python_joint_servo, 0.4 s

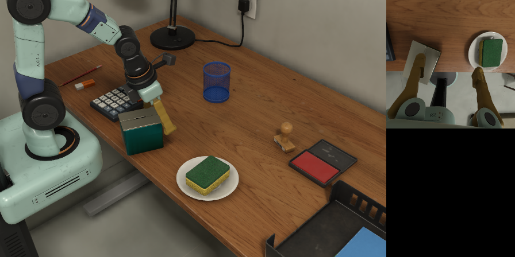R joints 18 -2 136 6 29 -11, 302 -67 138, 28 -4 -96, -22 -98 -3, 100. Torso joints 624. Camera -195 -763 783, 51 59 -63, 75 -66 -1
arm.servo_j([0.319, -0.028, 2.377, 0.108, 0.512, -0.185])
arm.gripper.move(0.100)
torso.move(0.624)

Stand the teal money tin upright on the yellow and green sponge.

arm.servo_j([-0.056, -0.053, 2.426, -0.166, 0.553, 0.541])
